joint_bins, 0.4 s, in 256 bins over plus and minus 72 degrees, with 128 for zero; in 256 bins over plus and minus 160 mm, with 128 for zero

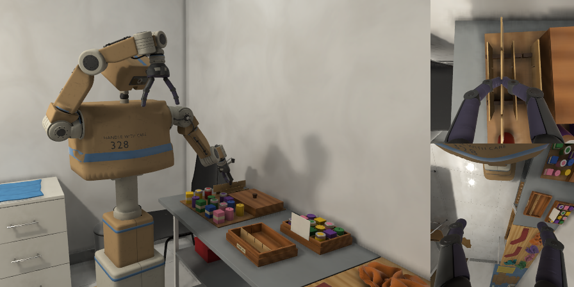R joints 160 -19 -125 51 59 105 -155, 238 58 649, 14 0 -99, 0 100 0, 126, tips 0 -74 146, 0 74 147. L joints 0 35 135 65 23 -72 20, -171 758 77, 3 41 -91, 100 -8 -1, 0, tips 0 6 145, 0 -7 146. Torso joints 619. Base. Camera 1473 -618 781, -78 59 -21, 61 80 1

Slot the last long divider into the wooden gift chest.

128 128 128 128 128 128 128 255 128 128 128 128 128 128 126 123 111 151 139 103 129 0 128 128 128 128 128 128 128 128 128 128
